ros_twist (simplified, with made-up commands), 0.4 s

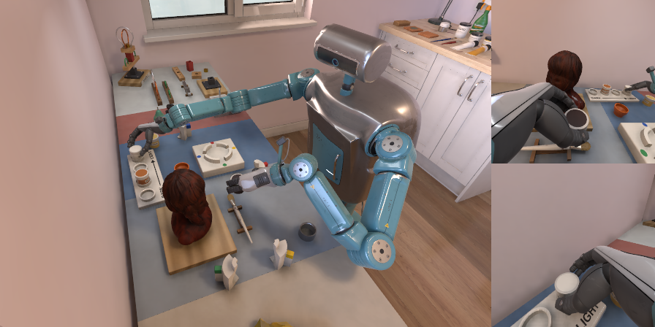R 853 -288 60, 63 36 -69, 49 -87 0, 57, tips 15 10 124, 21 83 125, 4 83 126. L 574 93 140, 18 -72 -67, -97 -24 0, 40, tips 16 -18 124, 21 -73 125, 4 -72 125. Base. Camera 799 670 759, -30 -69 -66, -93 38 2

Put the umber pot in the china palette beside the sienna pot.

right_twist: {linear: {x: -0.109, y: -0.069, z: 0.069}, angular: {x: -0.02, y: 0.08, z: -0.34}}
right_gripper: {position: 0.064}
right_thumb: {thumb_x: 0.000, thumb_y: -0.008, thumb_z: 0.000}
right_index: {index_x: 0.000, index_y: 0.007, index_z: 0.000}
right_middle: {middle_x: 0.000, middle_y: 0.010, middle_z: 0.000}
left_twist: {linear: {x: 0.000, y: 0.000, z: 0.000}, angular: {x: 0.00, y: 0.00, z: 0.00}}
left_gripper: {position: 0.025}
left_thumb: {thumb_x: -0.004, thumb_y: 0.000, thumb_z: 0.000}
left_index: {index_x: 0.000, index_y: 0.000, index_z: 0.000}
left_middle: {middle_x: 0.000, middle_y: 0.000, middle_z: 0.000}
cmd_vel: {linear: {x: 0.000, y: 0.000}, angular: {z: 0.000}}
